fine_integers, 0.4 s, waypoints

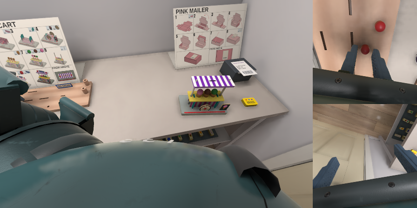R 331 -335 1143, 0 0 -100, 30 95 0, 110. L 76 738 843, 0 1 -100, -86 -51 -1, 29. Base. Head 31 53. Camera 93 38 1277, 52 31 -80, 51 -86 0
33069,-33542,114254,4717,31053,29,11000,7619,73833,84271,-27218,15552,-23,2883,0,0,0,5349,9196

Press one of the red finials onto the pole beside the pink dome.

33093,-33528,114261,4709,31049,5,11000,7619,73804,83251,-27205,15537,-21,2883,-2,2,0,5338,9183
